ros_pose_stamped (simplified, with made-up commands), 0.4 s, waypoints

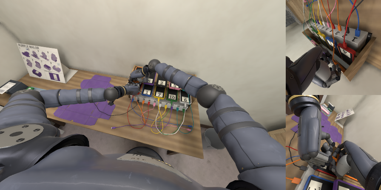R 559 185 162, 0 11 -99, 7 99 11, 1, tips 17 34 107, 19 57 109, 6 45 63, -10 43 56, -22 42 51. L 542 184 176, 95 13 -27, 0 91 42, 6, tips 18 -32 107, 18 -62 108, 6 -43 74, -10 -40 66, -21 -39 60. Base. Head 14 55. Camera 120 18 690, 56 14 -82, 24 -97 0
right_pose: {position: {x: 0.5592, y: 0.1853, z: 0.1619}, orientation: {x: -0.036, y: -0.998, z: -0.054, w: 0.001}}
right_gripper: {position: 0.0015}
right_thumb: {thumb_x: 0.0169, thumb_y: 0.0344, thumb_z: 0.1067}
right_index: {index_x: 0.0187, index_y: 0.0565, index_z: 0.1091}
right_middle: {middle_x: 0.0064, middle_y: 0.0453, middle_z: 0.0629}
right_ring: {ring_x: -0.0101, ring_y: 0.0433, ring_z: 0.0559}
right_little: {little_x: -0.0224, little_y: 0.0421, little_z: 0.0508}
left_pose: {position: {x: 0.5421, y: 0.1845, z: 0.1756}, orientation: {x: 0.127, y: 0.786, z: 0.175, w: 0.579}}
left_gripper: {position: 0.0061}
left_thumb: {thumb_x: 0.0177, thumb_y: -0.0315, thumb_z: 0.1067}
left_index: {index_x: 0.0179, index_y: -0.0619, index_z: 0.1077}
left_middle: {middle_x: 0.0063, middle_y: -0.0433, middle_z: 0.0740}
left_ring: {ring_x: -0.0096, ring_y: -0.0399, ring_z: 0.0660}
left_little: {little_x: -0.0212, little_y: -0.0394, little_z: 0.0596}
base: {forward: 0.0000, left: 0.0000, turn_left: 0.000}
head: {pan: 0.241, tilt: 0.960}

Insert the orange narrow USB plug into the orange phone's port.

right_pose: {position: {x: 0.5621, y: 0.1850, z: 0.1615}, orientation: {x: -0.036, y: -0.998, z: -0.054, w: 0.000}}
right_gripper: {position: 0.0000}
right_thumb: {thumb_x: 0.0203, thumb_y: 0.0560, thumb_z: 0.0934}
right_index: {index_x: 0.0233, index_y: 0.0356, index_z: 0.0923}
right_middle: {middle_x: 0.0064, middle_y: 0.0453, middle_z: 0.0628}
right_ring: {ring_x: -0.0102, ring_y: 0.0434, ring_z: 0.0558}
right_little: {little_x: -0.0220, little_y: 0.0421, little_z: 0.0507}
left_pose: {position: {x: 0.5451, y: 0.1843, z: 0.1736}, orientation: {x: 0.128, y: 0.785, z: 0.172, w: 0.581}}
left_gripper: {position: 0.0063}
left_thumb: {thumb_x: 0.0178, thumb_y: -0.0314, thumb_z: 0.1068}
left_index: {index_x: 0.0180, index_y: -0.0623, index_z: 0.1080}
left_middle: {middle_x: 0.0056, middle_y: -0.0434, middle_z: 0.0740}
left_ring: {ring_x: -0.0097, ring_y: -0.0404, ring_z: 0.0660}
left_little: {little_x: -0.0210, little_y: -0.0394, little_z: 0.0600}
base: {forward: 0.0001, left: 0.0000, turn_left: -0.001}
head: {pan: 0.243, tilt: 0.959}
